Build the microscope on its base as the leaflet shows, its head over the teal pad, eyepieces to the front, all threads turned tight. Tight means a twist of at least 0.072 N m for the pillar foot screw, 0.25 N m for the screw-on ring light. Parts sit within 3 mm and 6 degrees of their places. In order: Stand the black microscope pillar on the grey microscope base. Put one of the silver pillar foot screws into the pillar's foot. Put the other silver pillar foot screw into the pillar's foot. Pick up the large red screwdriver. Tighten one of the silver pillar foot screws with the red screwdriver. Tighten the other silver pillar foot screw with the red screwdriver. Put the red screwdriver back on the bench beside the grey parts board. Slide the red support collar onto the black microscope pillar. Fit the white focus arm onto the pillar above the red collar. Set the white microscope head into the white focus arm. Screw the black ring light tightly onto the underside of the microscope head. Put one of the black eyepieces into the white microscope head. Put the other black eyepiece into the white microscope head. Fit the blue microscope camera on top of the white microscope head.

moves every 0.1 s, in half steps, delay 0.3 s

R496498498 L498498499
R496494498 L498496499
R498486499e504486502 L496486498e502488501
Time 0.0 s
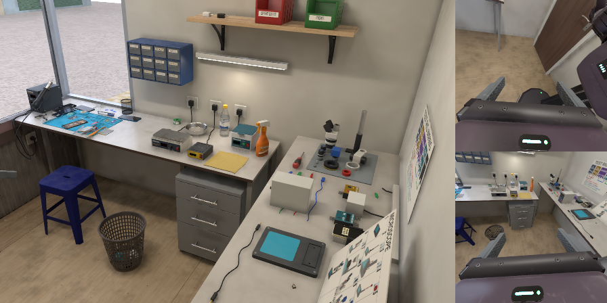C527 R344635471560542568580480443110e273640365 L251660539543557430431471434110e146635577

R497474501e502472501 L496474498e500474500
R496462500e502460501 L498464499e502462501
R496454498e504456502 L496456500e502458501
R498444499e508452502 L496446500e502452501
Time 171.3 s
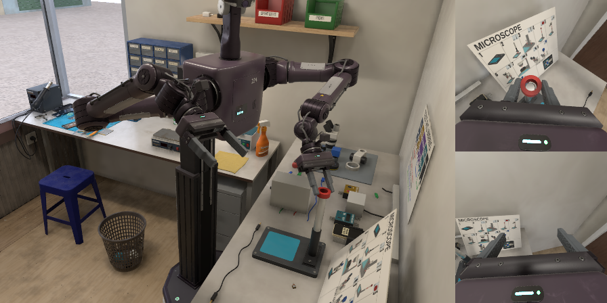C527 R506593424567542439441481422110e401597498 L582654482522564427404500472042e615585589

hold
hold
L498498504
hold
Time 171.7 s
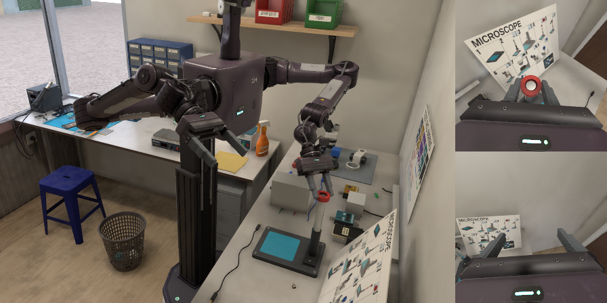C527 R506593424567542439441481422110e401597498 L582657483522564426404500471042e616586589

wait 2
L501526503
L501552503e499518488
L498564504
L498568504
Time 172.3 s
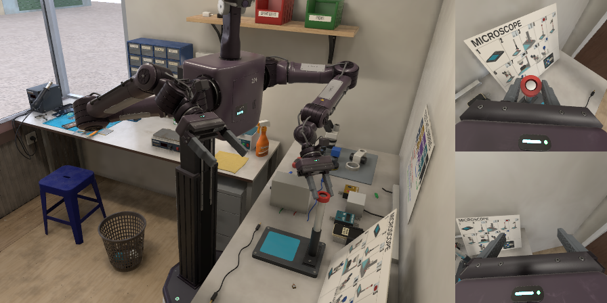C527 R506593424567542439441481422110e401597498 L582659483522565427404500471042e616587589

L500570504
L500568504
L500562504
L500552504
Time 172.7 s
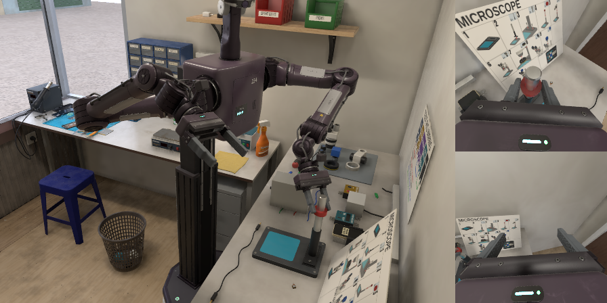C527 R506593424567543439441481422110e401598498 L582675482522564427404500471042e615594586

L500536504
L498522504e494506486
hold
L500500504
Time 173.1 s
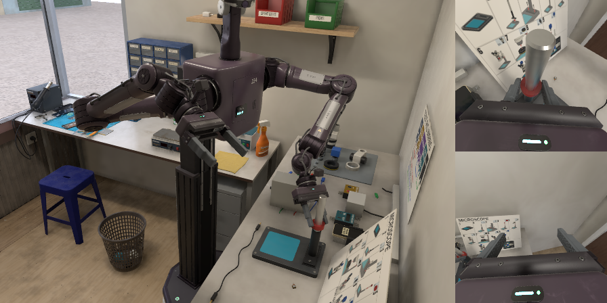C527 R506593424567542439441481422110e401598498 L582686483521564426404500472042e614599584

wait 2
L501500503500498500514
hold
L500500504500500500500
hold
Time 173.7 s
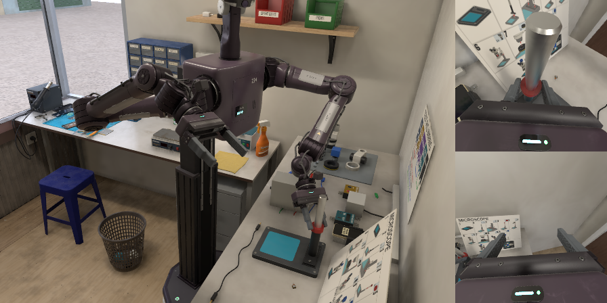C527 R506593424567542439441481422110e401597498 L582688483522564426404499471042e613599582

hold
hold
hold
hold
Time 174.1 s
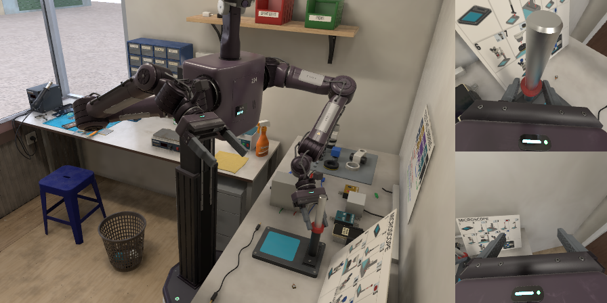C527 R506593424567542439441481422110e401597498 L582688483522564427404500471055e613599582

hold
L492482521
L488466541500498500500
L500466558502492501500
L514476570504484502500
L534488589505476503500
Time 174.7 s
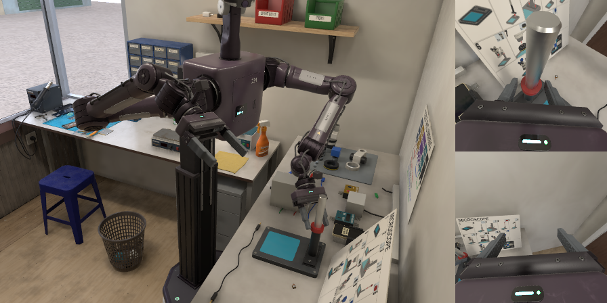C527 R506593424567542439441481422110e401597498 L581687484522564427404500471056e614598583

L552498606507472504500
L562504614507470504500e506488590
L566506614505466503540
L569508613505464503540e494506606
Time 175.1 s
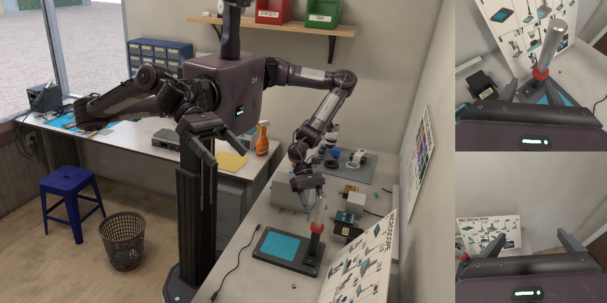C527 R506593424567542439441481422110e401598498 L584681500529567431408499460056e617596596

L572510612507464504540e480514611
L574512611506462505540
L576514607506458505540
L579516606505454507535
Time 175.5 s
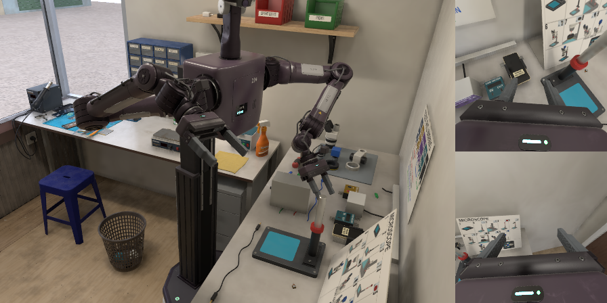C527 R506593424567542439441481422110e401597498 L599682524543571444421499439056e617595618

L582518605505452507500
L581520603505450507500
L581520601504448509500e490496524
L581520601503446508500e494494513
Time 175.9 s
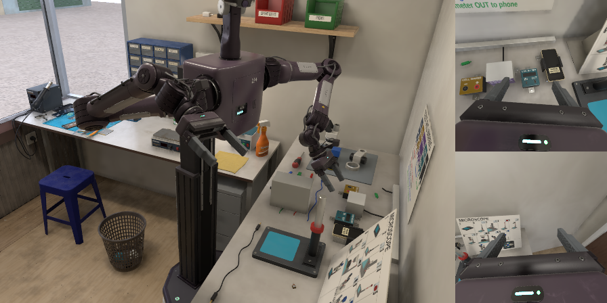C527 R506592424567542439441481422110e401597498 L617685547554575463444499417096e611596639

L580520600503446508500
L574522602502446510500
L572522603501446512500
L568522605499448511500
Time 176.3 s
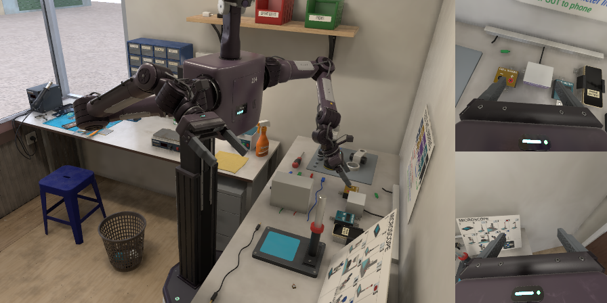C527 R506592424567542439441481422110e401597498 L635690570559580487480499402104e607595646

L563522607497450510500
L556520611497454510500
L552518611497458510500
L547516613496462509500e492494512
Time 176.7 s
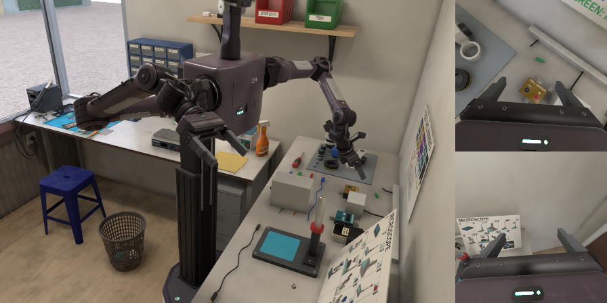C527 R506593424567542439441481422110e401597498 L651695592553584511521499402104e605596649

L541516614494466508500
L536512616494470508500
L531512618494472508500
L527512616494474508500
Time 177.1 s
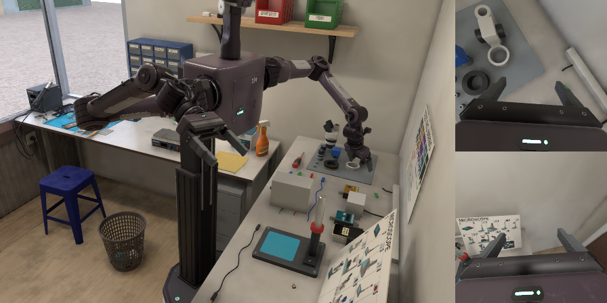C527 R506592424567542439441480422110e401598498 L664700617540589524552500415104e603595653

L521510611493478505500
L514508588494482504500
L506506559496484504500
L504502529496490503500
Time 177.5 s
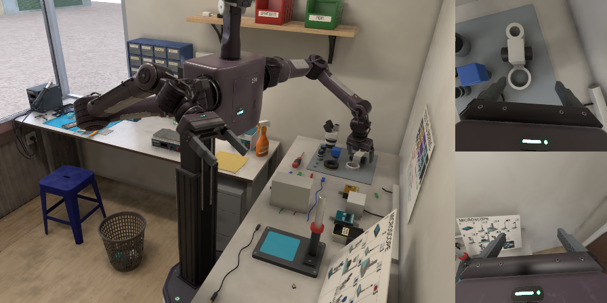C527 R506592424567542439441480422110e401598498 L672703646526593527572500430104e600596656

L499500511
hold
L497498501
hold
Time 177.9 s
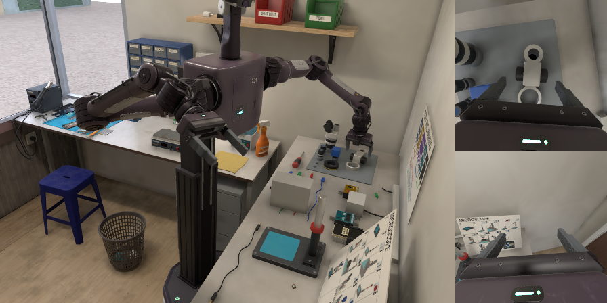C527 R506592424567542439441480422110e401597498 L674705657521594526578500437104e601596655

hold
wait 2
L496496498
L496496496
hold
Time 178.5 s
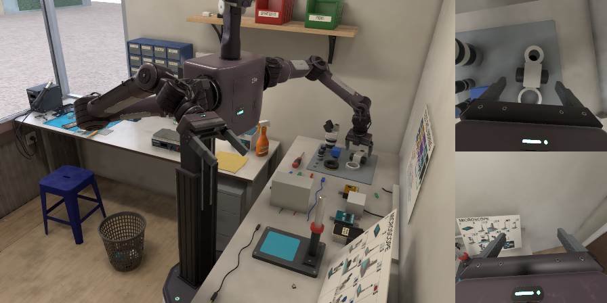C527 R506592424567542439441480422110e401597498 L675705658521594526578500437104e601597655

hold
hold
hold
hold
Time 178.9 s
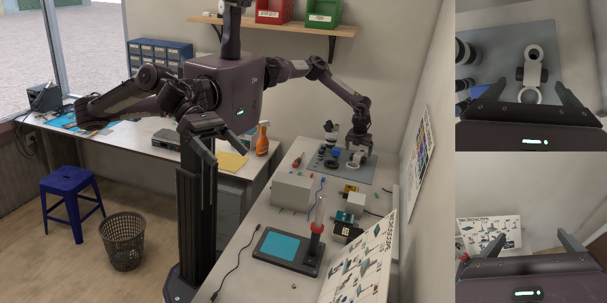C527 R506592424567542439441480422110e401597498 L674705657521594526578500437104e601596656

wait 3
L504522506
L512544513503498499500
L513552515
L511548514
L505536512
L503524508
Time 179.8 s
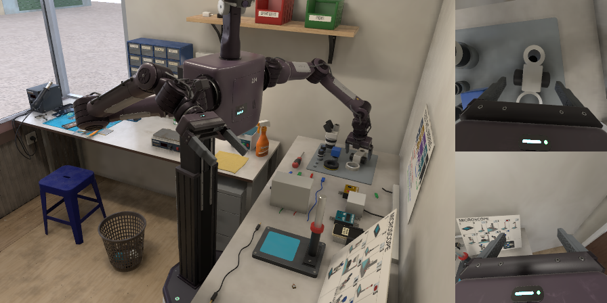C527 R506592424567542439441480422110e401597498 L676711659521594527578500438104e603599652

L500510504
hold
hold
L498498499500500500460
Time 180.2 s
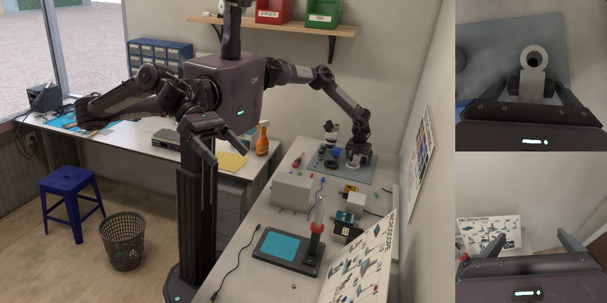C527 R506592424567542439441480422110e401598498 L678719661521594527579500438104e606605646

L498498499500500500460
L498498499500500500460
hold
L497498501500500500460
L497498501500500500460
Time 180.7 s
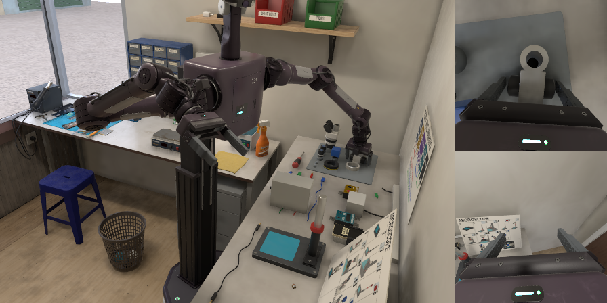C527 R506592424567542439441480422110e401598498 L678719661521594527578500438104e606605646

L497498501500500500490
L497498501500500500490
L497498501500500500490
hold
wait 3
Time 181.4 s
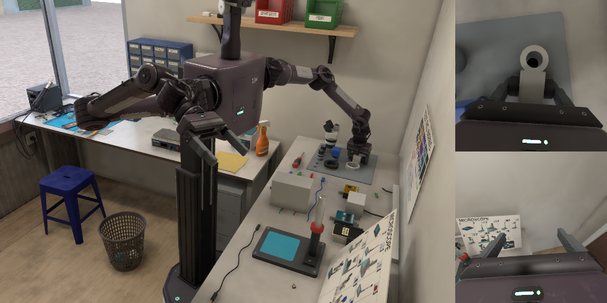C527 R506592424567542439441480422110e401598498 L678719661521594527578500438080e606605645

L496480496500502500500e499482506
L491462487
L478452458499502497500
L461450427501504498500
L453452410500506500500
L452456409500506500500
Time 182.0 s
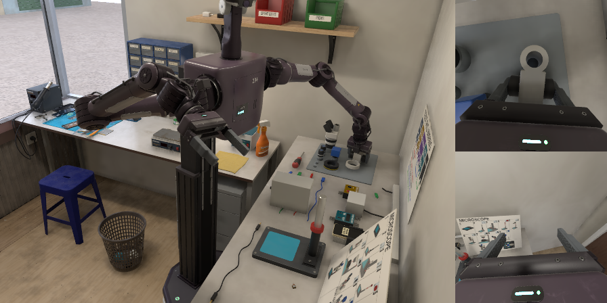C527 R507592425567542439441480422110e401597498 L677715659521594527578500437080e606602648

L451460411500508500500
L451460411500510500500
L451460411501512498500
L449460410501516498500
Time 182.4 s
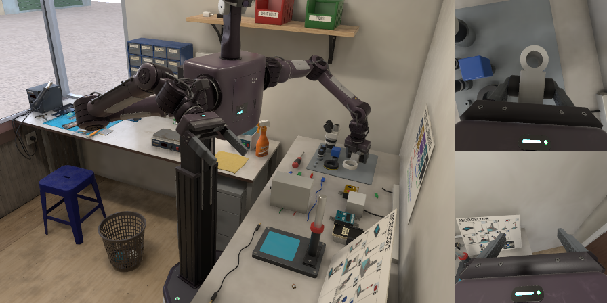C527 R506592424567542439441480422110e401597498 L666706640523594526575500434080e601596655

L446460411500518500500
L446460411500520500500
L446460411500524500500e517492479
L445460412500526500500
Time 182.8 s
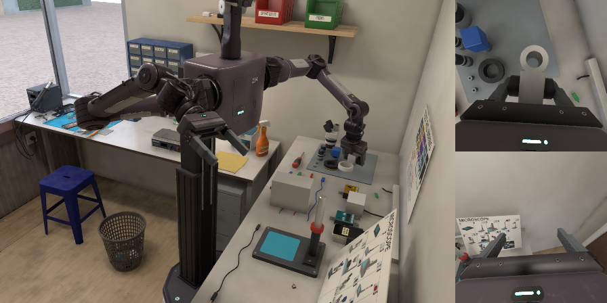C527 R506592424567542439441480422110e401597498 L655698621526593524567500426080e600595656

L444458414501528498500
L443460413501532498500
L443458413500534500500
L442458415500534500500e530488457
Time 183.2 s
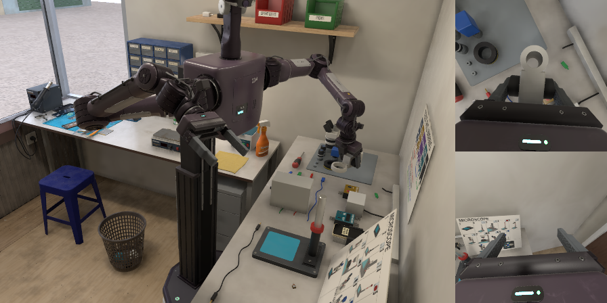C527 R506592424567542439441480422110e401597498 L644690601531593519552500415080e603593653

L442458415500534500500e535476444
L442458415500536500500e533462434
L439458416500536500500e530450426
L439458416498534499500e525436414
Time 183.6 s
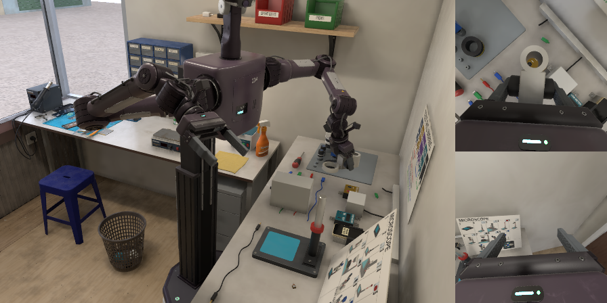C527 R506592424567542439441480422110e401597498 L631682582535593510528500404080e608592645

L440458419500532500500e517430403
L440458419500530500500e508430403
L440458419500528500500e499440403
L441460417500526500500e490440403
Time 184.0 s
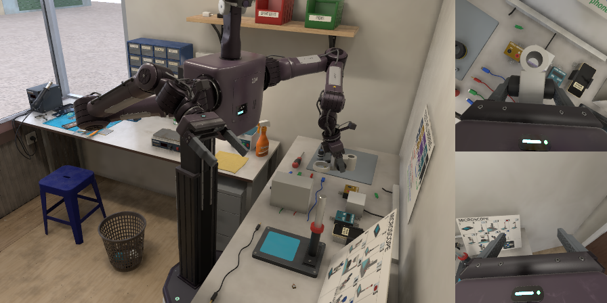C527 R506593424567542439441480422110e401597498 L618673563537593501502500400080e614582629

L443460418499524502500e479444407
L443460418499520502500e476454414
L443460418497518501500e463452412
L444460416498516499500e460456415
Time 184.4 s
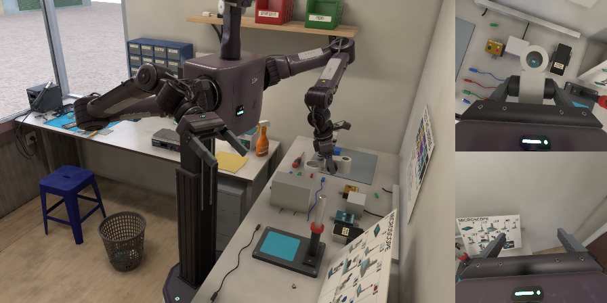C527 R506593424567542439441480422110e401597498 L605665545536593494481501402080e614567607

L445460417500512500500e460470420
L445464417499510502500e448464425
L446466415499508502500e443468427
L449468419499506502500e449486432
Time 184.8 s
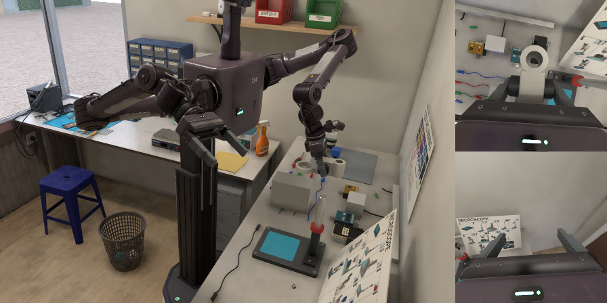C527 R506593424567542439441481422110e401597498 L592657526534593489468501405080e607557587

L457478434499506502500e462500445
L471488454e472502462
L485492477498502499500
L495492493498502499500
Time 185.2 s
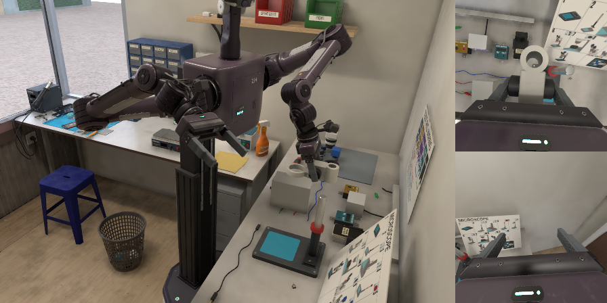C527 R506593424567542439441481422110e401597498 L580651507532594488463501407080e595551571

L499494502
hold
hold
hold
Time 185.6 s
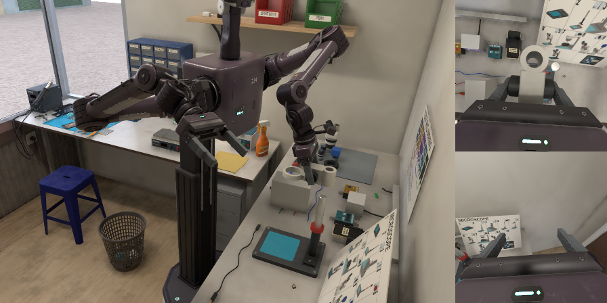C527 R506593424567542439441481422110e401597498 L578650501532594487461500408080e591551566

hold
hold
L499496506
L500496509
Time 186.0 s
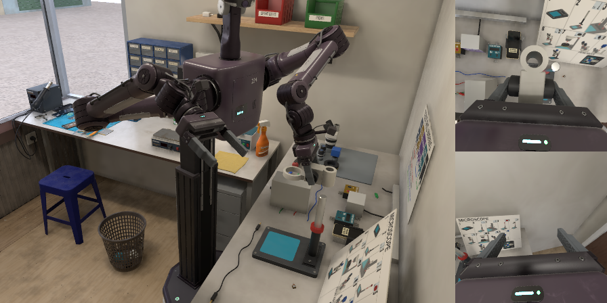C527 R506593424567542439441481422110e401597498 L578650501532594487461500408080e591552566

hold
hold
hold
hold
